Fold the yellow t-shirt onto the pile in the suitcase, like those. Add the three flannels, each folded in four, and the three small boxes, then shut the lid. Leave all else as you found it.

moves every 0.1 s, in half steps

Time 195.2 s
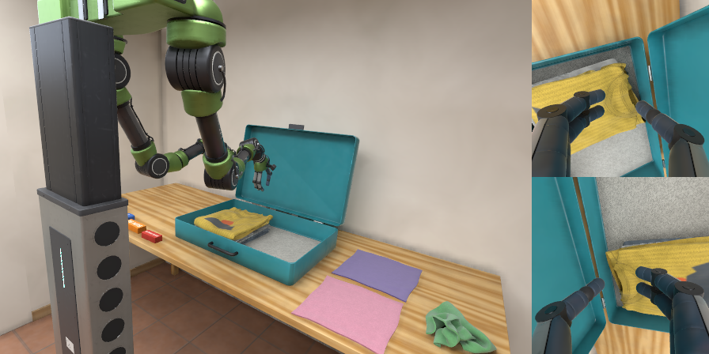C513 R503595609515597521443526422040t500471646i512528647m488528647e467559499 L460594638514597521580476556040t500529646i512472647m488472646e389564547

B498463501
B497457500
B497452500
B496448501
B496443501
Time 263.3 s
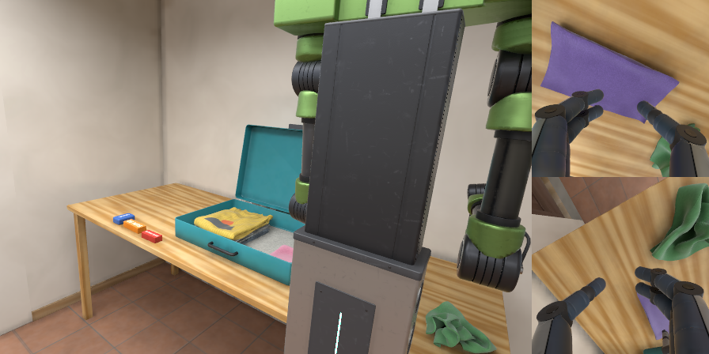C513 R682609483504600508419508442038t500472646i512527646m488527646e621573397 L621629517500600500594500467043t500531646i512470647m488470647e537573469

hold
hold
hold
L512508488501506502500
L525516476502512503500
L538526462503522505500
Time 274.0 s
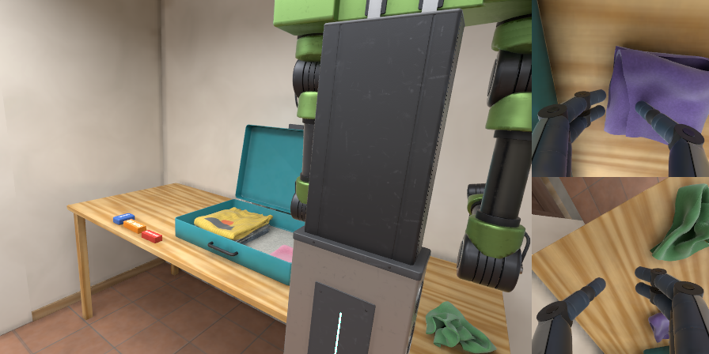C513 R682609483505600507419508442038t500472646i512527646m488527646e621573397 L593649536495600504579507439039t500529646i512473647m488472647e538573472

L479500515
L475496517
L475492517t500501500i500499500m500499500
L478482513
L486474508t500501500i500499500m500499500
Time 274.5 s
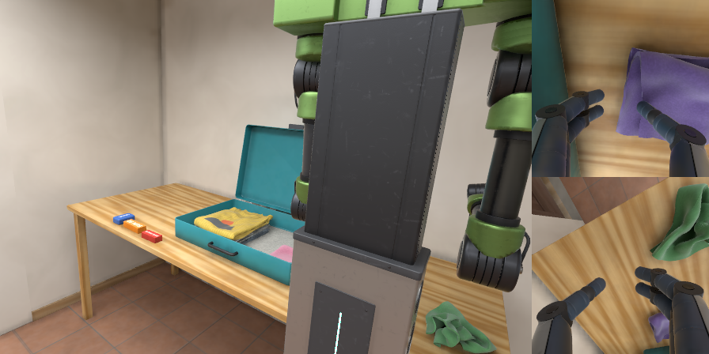C513 R682609483505600507419508442038t500472646i512527646m488527646e621573397 L589648539495600504579507439043t500530646i512471647m488471647e538573473

L501464497t500501500i500499500m500499500
L519458484501500502500t500502500i500498500m500498500
L537454469t500501500
L552452458502500503500t500501500
L561454450502500503500t500501500i500499500
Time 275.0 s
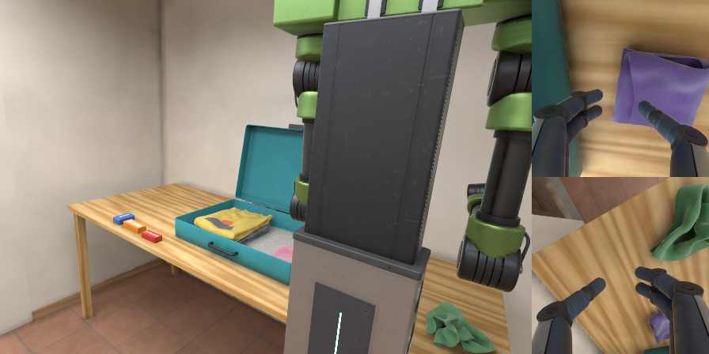C513 R682609483505600507419508442038t500472646i512527646m488527646e621573397 L592640536494600505579508439046t500532646i512469647m488469647e537573471

L565458448502500503500i500499500m500499500
L560464449t500501500
L554468454501500502500
L537478469
hold
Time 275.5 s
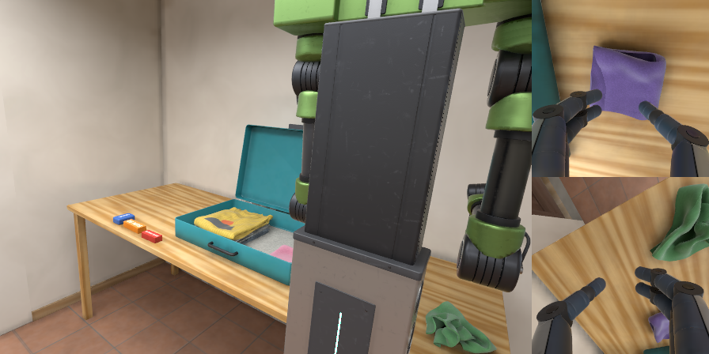C513 R683609483505600507419508442038t500472646i512527646m488527646e621573397 L604633527492599507579511439047t500533646i512468647m488468647e537573470

hold
hold
hold
L515518486500498500500
L532538475501498502500
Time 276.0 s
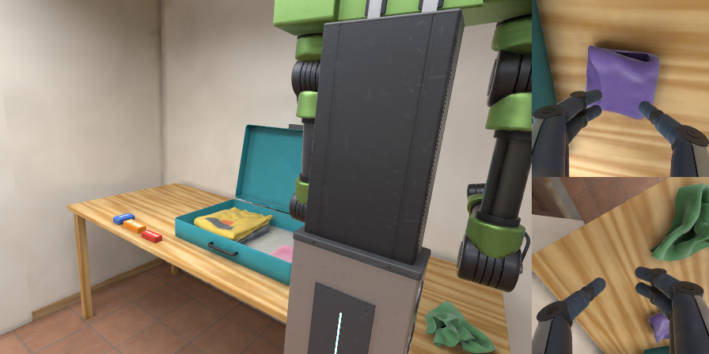C513 R682609483505600507419508442038t500472646i512527646m488527646e621573397 L606634526492599506579511440048t500533646i512468647m488468647e537573470

L541554467501496502500
L542558469504498502500
L535556473503498501500
L527554479
L515550486
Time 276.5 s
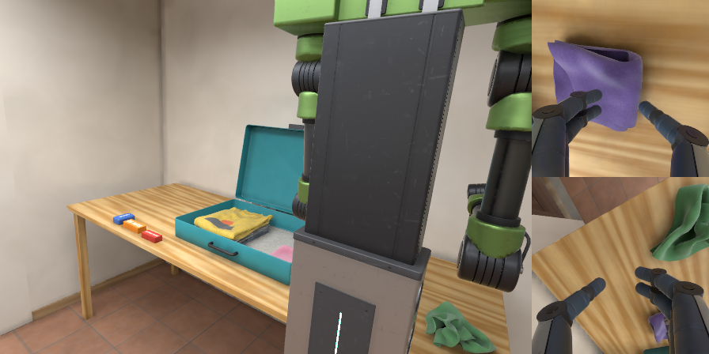C513 R683609483505600507419508442038t500472646i512527646m488527646e621573397 L613645521490599508580513441048t500533646i512468647m488468647e540573471

L508544490
L504538495
L501532497
L500526500
L499524498
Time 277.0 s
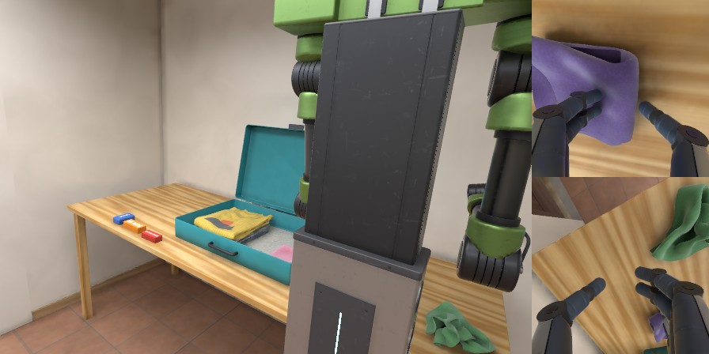C513 R683609483505600507419508442038t500472646i512527646m488527646e621573397 L614652520490599508580512441048t500533646i512468647m488468647e541573472

L499520498
L499518498
L497514499
hold
hold
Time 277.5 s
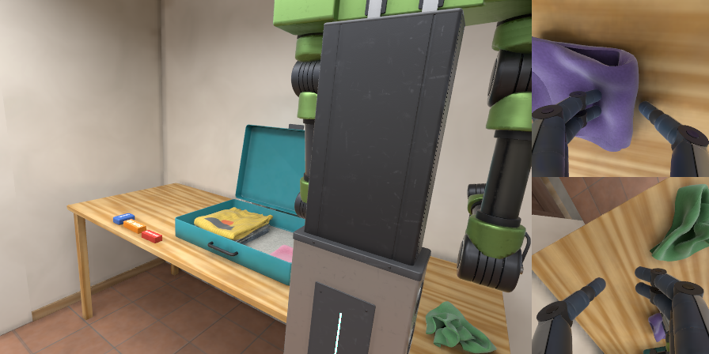C513 R682609483505600507419508442038t500472646i512527646m488527646e621573397 L614654520490599508580513441048t500533646i512468646m488468646e542573473

hold
L496510500t500498500i500502500m500502500
L492508502t500495499i500504500m500503500
L489508504t500497500i500503501
L487508505t500495499i500503500m500503500
L487508505t500486496i500511498m500511498
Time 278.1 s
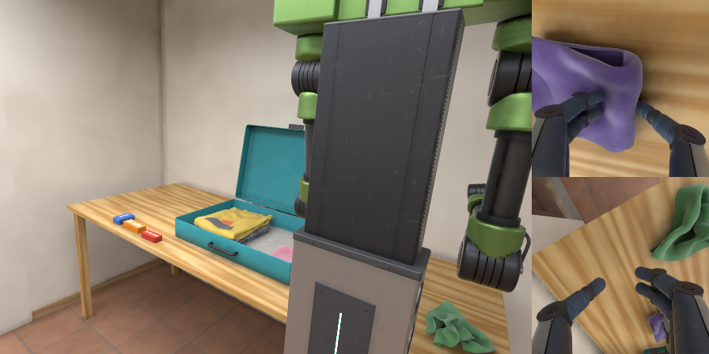C513 R682609483505600507419508442038t500472646i512527646m488527646e621573397 L613654521490599508580513442038t500527645i512473645m488473645e542573473

L485508506t500496500i500503501m500503501
L485508506t500499502i500502502m500502502
L487508505t500500502i500502502m500501502
L487510505i500502502m500502502
L487510505t500495500i500502501m500502502
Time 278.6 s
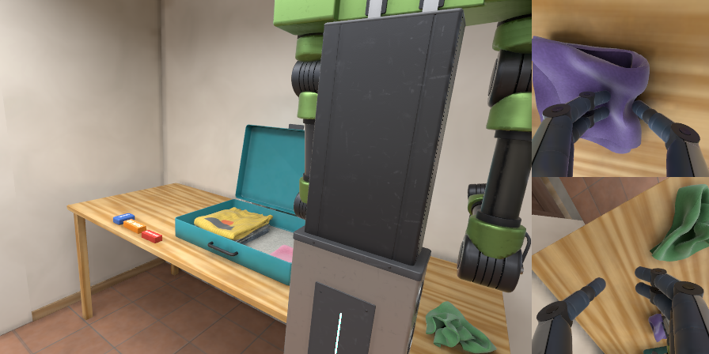C513 R683609483505600508419508442038t500472646i512527646m488527646e621573397 L611654522490599508580513441027t500524646i512480646m488480645e541573473

L487510505t500495500i500503501m500502502
L487510505t500499499i500503501m500502501
L489510504i500502501m500502501
L489510504i500502501m500502501
L490510503i500502502m500501502
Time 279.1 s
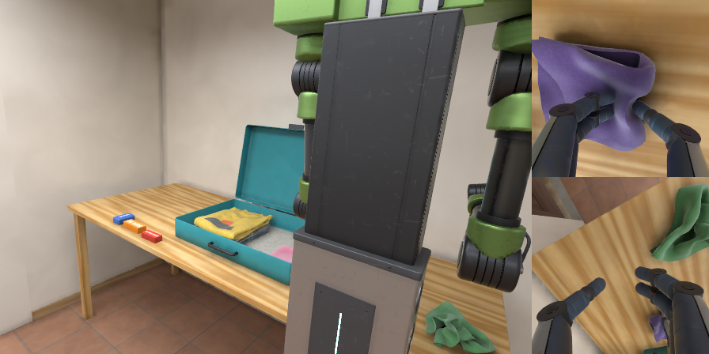C513 R683609483505600507419508442038t500472646i512527646m488527646e621573397 L610654523490599508580513441021t500524645i512486645m488486645e541573473

L490510503t500500501m500501502
Li500502502m500501502
Lt500499500i500502501m500502501
Lt500491497i500502499m500502500
Lt500478492i500511496m500511496
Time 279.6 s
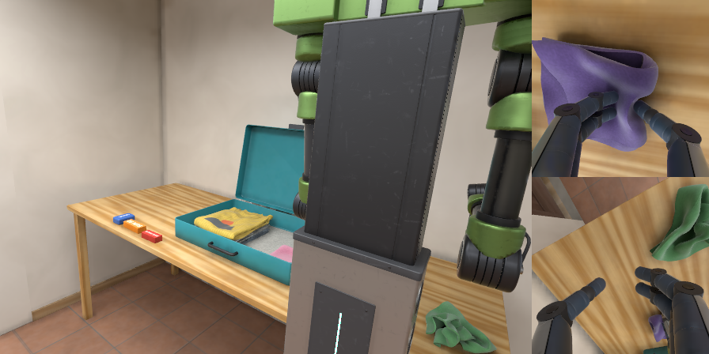C513 R682609483505600508419508442038t500472646i512527646m488527646e621573397 L610654524490599508580512441018t500524645i512489645m488489645e541573473

Lt500468485i500519491m500519491
Lt500471485i500521490m500520490
L496510498t500476488i500520490m500519491
Lt500478489i500520491
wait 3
L494498497
L494488497
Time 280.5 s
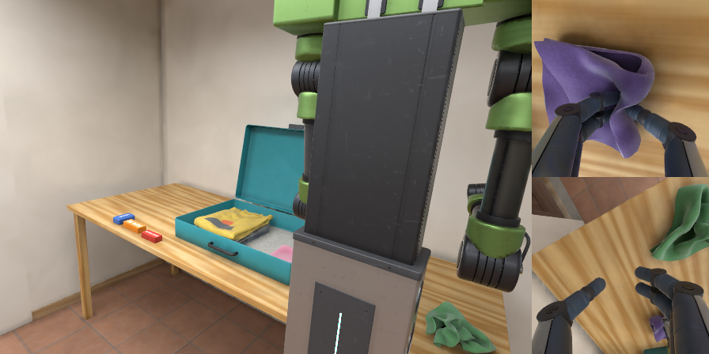C513 R682609483505600507419508442038t500472646i512527646m488527646e621573397 L609654524491599508580512441006t500514642i512492644m488492644e540573472

L493474500
L492460502
L491442505499496498500t500477489
L488428507497492495500
L487416510495484491500m500519491
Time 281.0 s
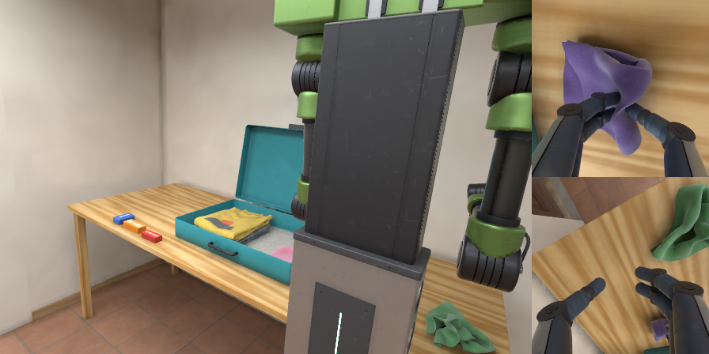C513 R683609483505600507419508442038t500472646i512527646m488527646e621573397 L608646525491599507581511442004t500514642i512493644m488492644e538573471

L486408513494480490500t500477488i500519490
L484402516494476490500
L482400517493476488500
L478400522494472490500
L474402527495468491500
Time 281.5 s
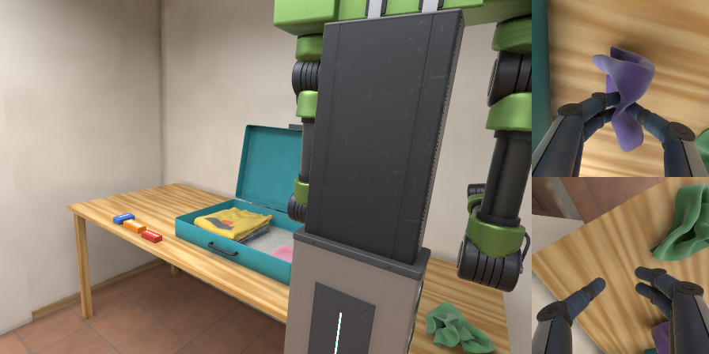C513 R682609483505600507419508442038t500472646i512527646m488527646e621573397 L606627528498600502589502455004t500514642i512494644m488492644e536573468

L467406531499464494500
L463408536500460496500
L459410538501456497500
L459412540502454496500m500519491
L455420542503454498500
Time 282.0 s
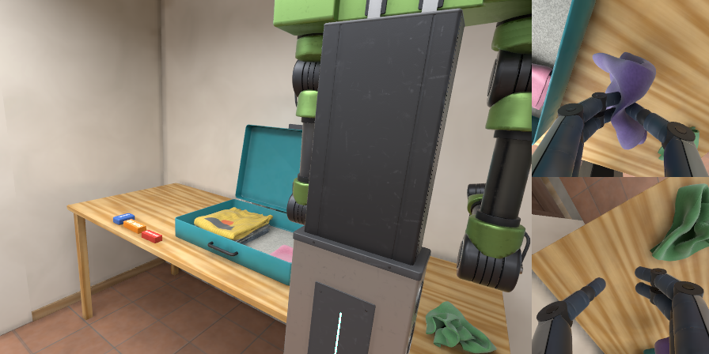C513 R682609483505600507419508442038t500472646i512527646m488527646e621573397 L599609535502600501598499481004t500514642i512494644m488492644e535573467

L451428543503454498500
L444442542502454499500
L437456543500454500500
L430472543498454501500
L427482542498454501500t500477488
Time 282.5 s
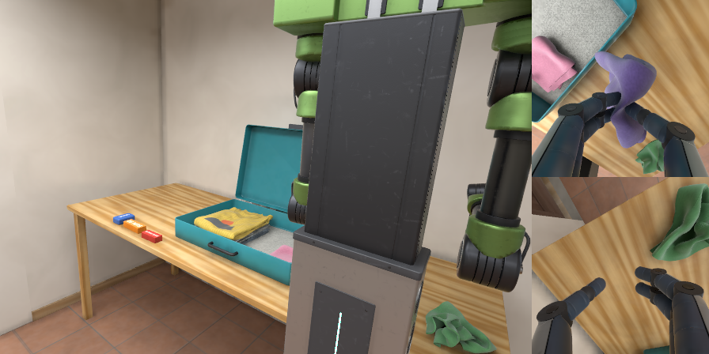C513 R682609483505600507419508442038t500472646i512527646m488527646e621573397 L588598544502600502599498511003t500514642i512494644m488492644e535573468

L425490542498454501500
L423492543498454501500m500520490
L423494543498454501500
L423494543498454501500
L422494541498454501500
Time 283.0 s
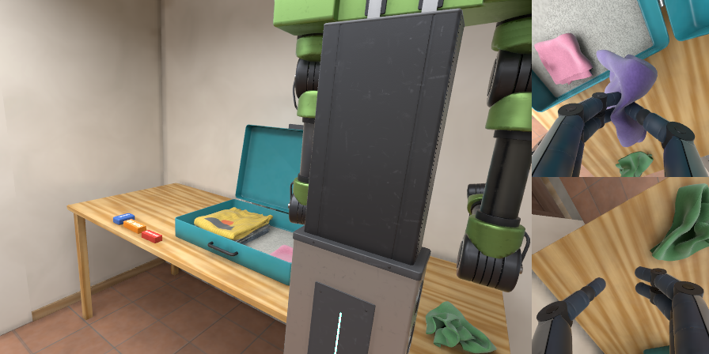C513 R682609483505600507419508442038t500472646i512527646m488527646e621573397 L573596553501600501591498541003t500513642i512494644m488492644e535573468

L424498540498454501500i500518491
L423504535499454503500t500477488
L426512532499454503500
L426522524498454504500
L427532517498454504500
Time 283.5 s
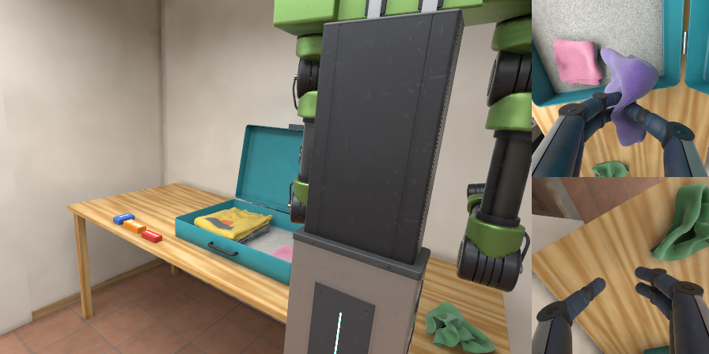C513 R682609483505600507419508442038t500472646i512527646m488527646e621573397 L559598560500600500574500567003t500513642i512495644m488492645e535573469

L432542510496454505500
L438548504498456504500
L451554499498468504500i500519491
L461558493498480504500
L473558490i500519490
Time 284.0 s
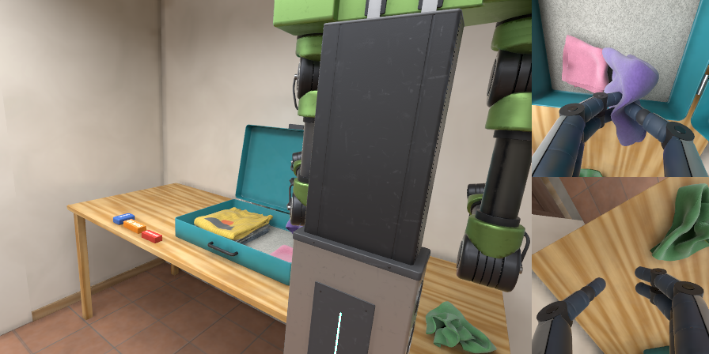C513 R682609483505600507419508442038t500472646i512527646m488527646e621573397 L547607562499600497555503584002t500513642i512495644m488492645e534573465

L480556486t500477488
L487550486
L490542487499500503500
L494528490
hold
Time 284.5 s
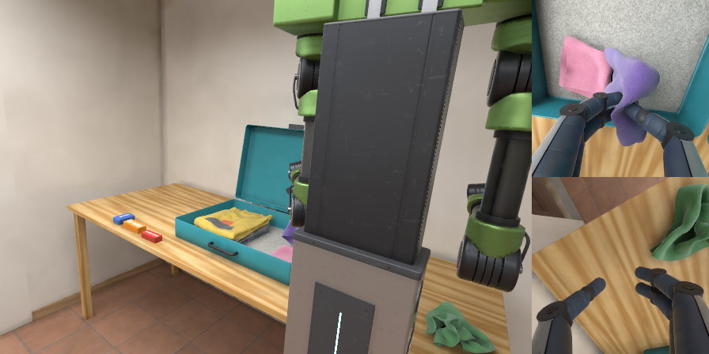C513 R682609483505600507419508442038t500472646i512527646m488527646e621573397 L544617560497600496554505584002t500513642i512495644m488492645e534573462

hold
hold
hold
hold
hold
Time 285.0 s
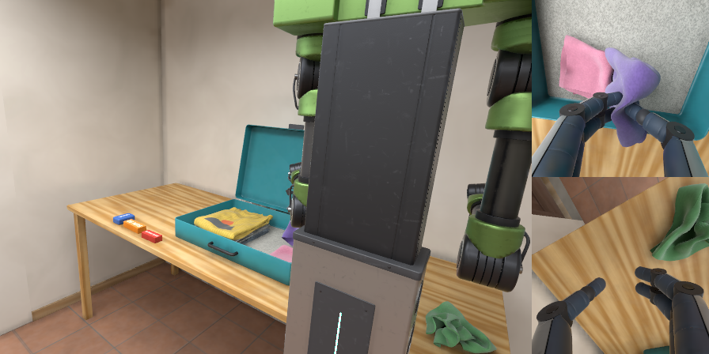C513 R682609483505600507419508442038t500472646i512527646m488527646e621573397 L544618559497600496554505584002t500513642i512495644m488493645e534573461

hold
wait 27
L500510500
L501520502498500501500
L503530505495500503500
L507534508493502504500
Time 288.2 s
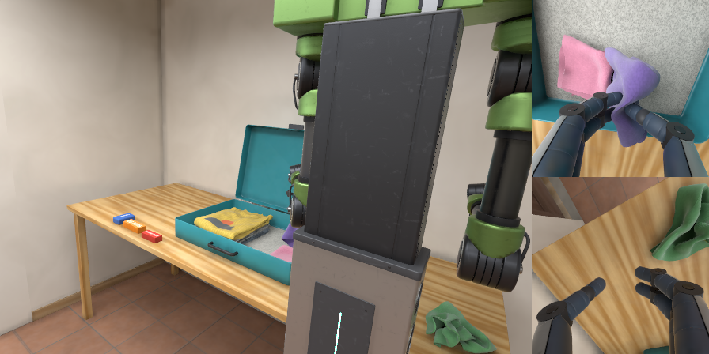C513 R682609483505600507419508442038t500472646i512527646m488527646e621573397 L544620560496600495554506584002t500513642i512495644m488493645e534573462

L510534513491502505500
L512532516491504505500
L514530520491502505500
L515528521491502505500
L519526524493502504500m500521489
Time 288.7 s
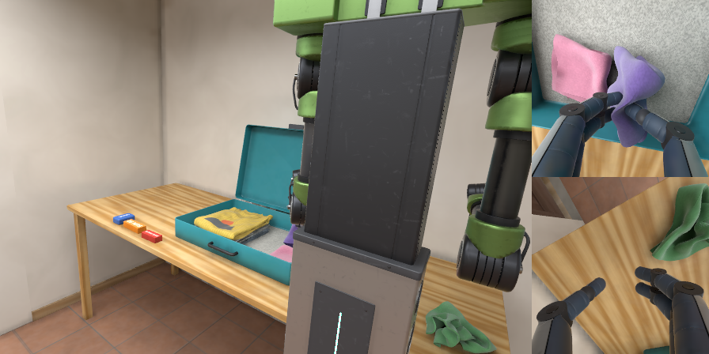C513 R682609483505600507419508442038t500472646i512527646m488527646e621573397 L547627563493599489555513582002t500513642i512495644m488492645e535573469

L520526526493502504500
L519526528
L520528530500500500500t500477488
L520530530
L521532527503500498500
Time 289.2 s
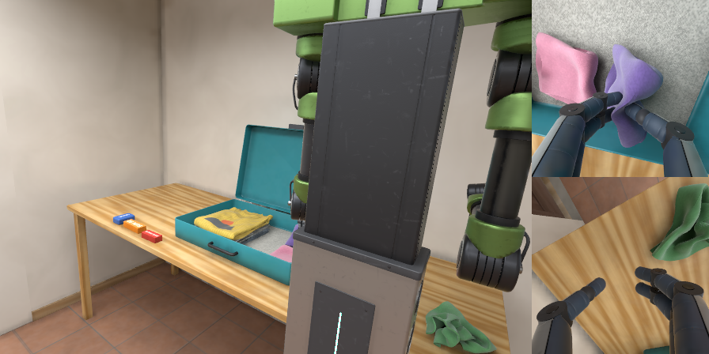C513 R682609483505600507419508442038t500472646i512527646m488527646e621573397 L551633569491599486556516581002t500513642i512495644m488493645e536573476

L521534527503500498500
L521534527505500497500
L519532528505500497500
L519532528507500496500
L518532527509500495500
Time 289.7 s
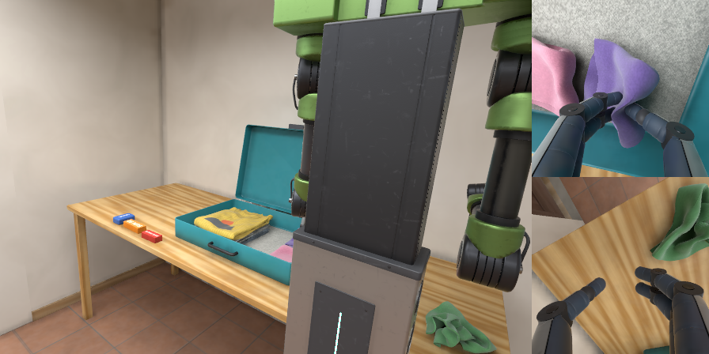C513 R682609483505600507419508442038t500472646i512527646m488527646e621573397 L555640575493599489556513582002t500513642i512495644m488493645e537572481

L518530527510498494500
L516530523510498494500
L515528521510498494500
L514524520510500494500
L513520518509500495500
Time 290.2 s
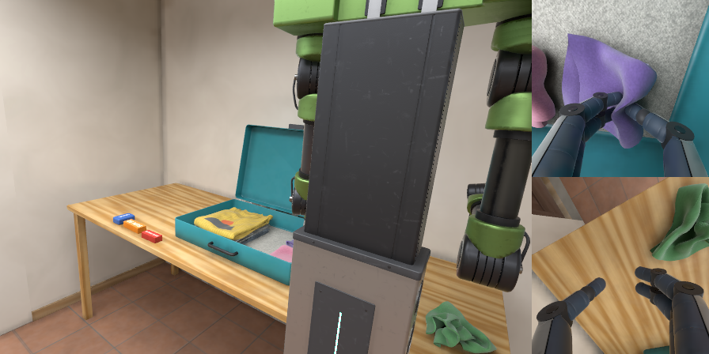C513 R682609483505600507419508442038t500472646i512527646m488527646e621573397 L558646580496600495556506583002t500513642i512495644m488493645e537572484

hold
Lt500476487
hold
hold
L501500497
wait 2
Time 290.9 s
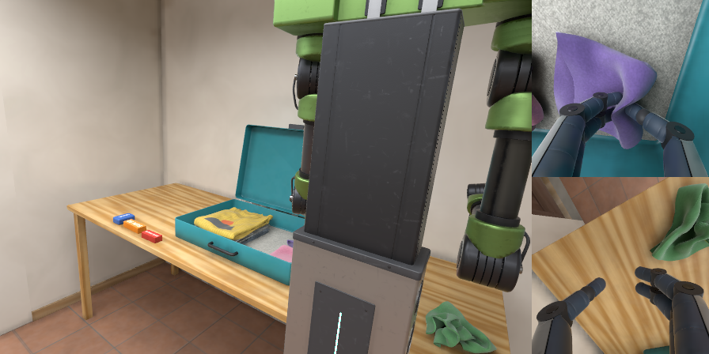C513 R682609483505600507419508442038t500472646i512527646m488527646e621573397 L559647581498600497556503583002t500513642i512495644m488493645e537571485

L500500500502500499500
Lt500478489i500518491m500519490
L501502502502500496500t500481491i500515493m500517492
L501502502t500482492i500514493m500515492
L502502503503500498500t500486495i500509496m500510495
L502502503505500497500t500497500i500497500m500499499
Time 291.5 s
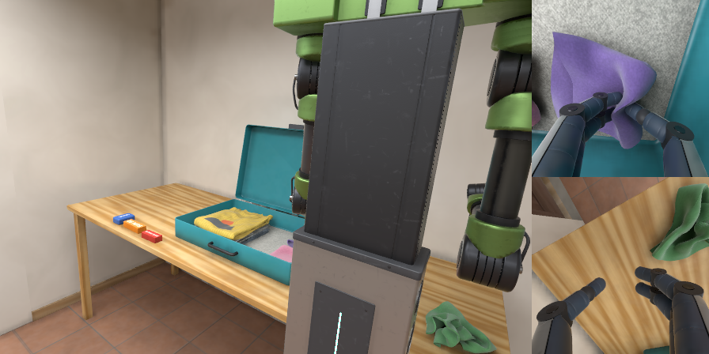C513 R682609483505600507419508442038t500472646i512527646m488527646e621573397 L560648582499600499556502583003t500514643i512494645m488492645e537571485

L504504502t500504503i500489502m500491501
L503504501505500497500t500506502i500488501m500490501
L503504501505500497500t500507502i500488501m500489501
L502502503505500497500i500490501m500493501
L502502503505500497500t500504500i500490501m500495500
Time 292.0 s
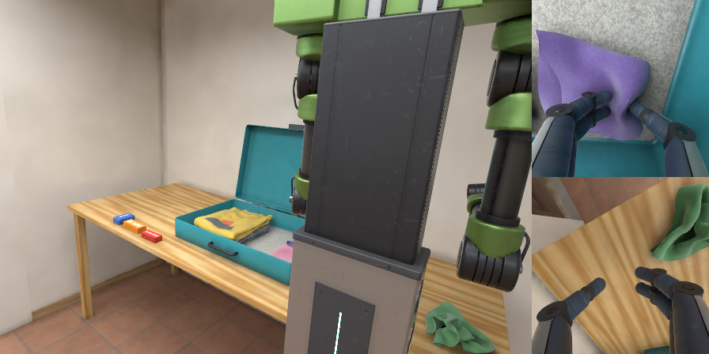C513 R682609483505600507419508442038t500472646i512527646m488527646e621573397 L561649583501600502557498582024t500521646i512480646m488480647e537572485

L503502505507500496500t500504500i500490500m500497500
L503500505507500496500t500504500i500491500m500497500
L503500505507500496500t500504500i500492500m500496500
L505496504506500494500t500504500i500493500m500495500
L504492502506500494500
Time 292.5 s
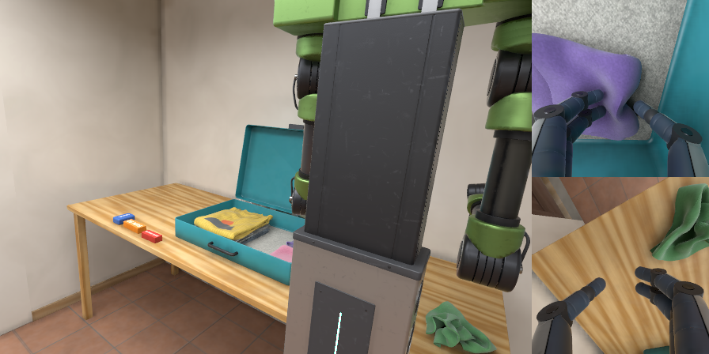C513 R682609483505600507419508442038t500472646i512527646m488527646e621573397 L561649584504600506556493582038t500527646i512470646m488474647e537572484

L501480502508500493500
L500468500510500494500i500499501
L494452494i500501501m500501500
L489436490i500504501
L484422484500502500500i500505500
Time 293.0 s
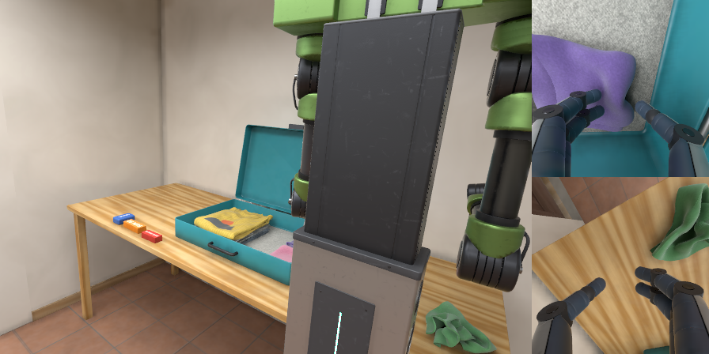C513 R682609483505600507419508442038t500472646i512527646m488527646e621573397 L561643584507599511556487582041t500528646i512468647m488472647e536572480

L481414479497504502500i500504500
L477412476495504503500
L477412476495504503500
L478420478
L482432481497502502500
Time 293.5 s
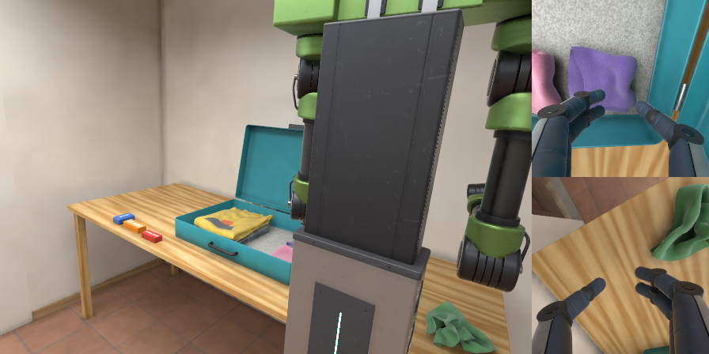C513 R682609483505600507419508442038t500472646i512527646m488527646e621573397 L557626580506599509558490581039t500528646i512472647m488473647e535573475

L487454486
hold
L497490495
hold
hold
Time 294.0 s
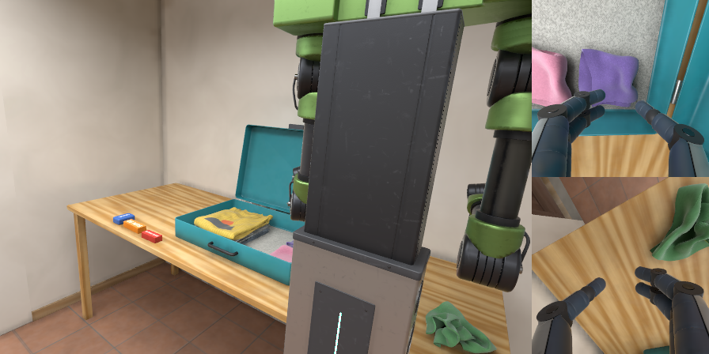C513 R682609483505600507419508442038t500472646i512527646m488527646e621573397 L556620579505600508559491581039t500528646i512472647m488473647e535573474

hold
L514486485499504503500
L532476472498508504500
L553466455498514504500
L567466445495518503500
L579472433494522501500
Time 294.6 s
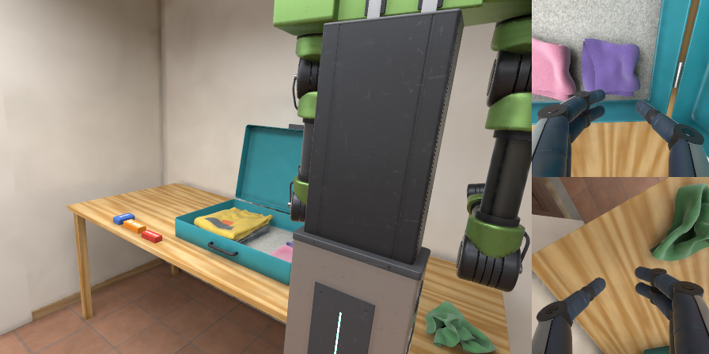C513 R682609483505600507419508442038t500472646i512527646m488527646e621573397 L562616573504600506563493577039t500528646i512472647m488473647e535573472

L587482424495522499500t500501500
L593494418495524496500
L596504411495522496500i500499500m500499500
L598510410494522494500
L600514409494522494500t500501500
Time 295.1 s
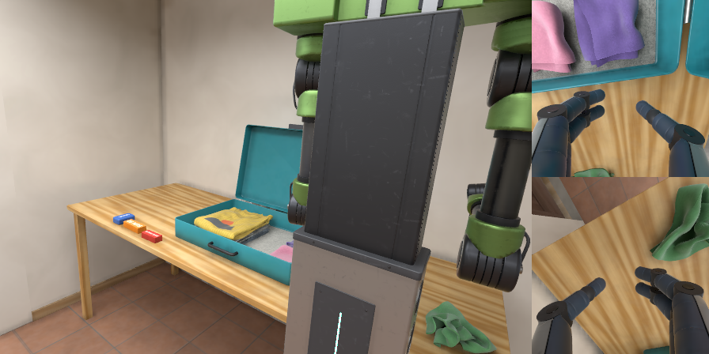C513 R682609483505600507419508442038t500472646i512527646m488527646e621573397 L580615558505600502574495567040t500529646i512472647m488472647e534573465

L600516409494522494500m500499500
L600516409494522494500i500499500m500499500
L602518408493524492500
L600518409493524492500t500501500m500499500
L597516413493522492500
